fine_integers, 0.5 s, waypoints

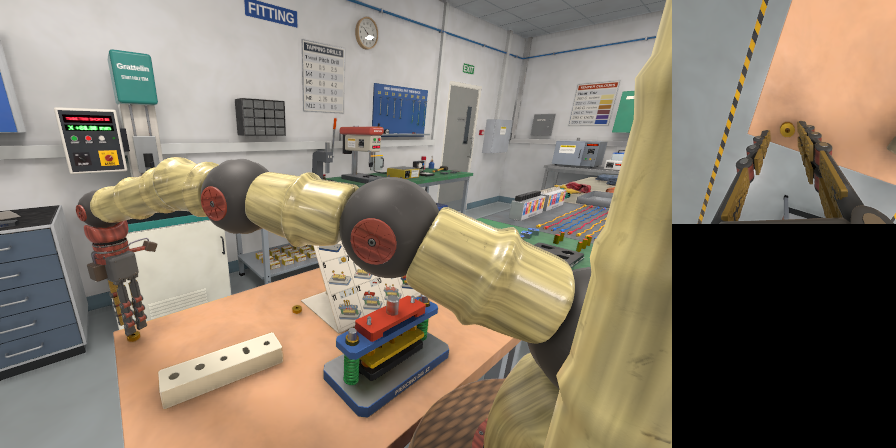R 749 465 55, 0 -1 -100, -85 -52 0, 44. Base. Camera -43 337 496, 83 -47 -29, -49 -87 1
74877,46477,5458,27336,-15343,69,4389,0,0,0

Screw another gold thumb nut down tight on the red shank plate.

74620,46411,5525,27334,-15342,74,4389,-3,0,-1
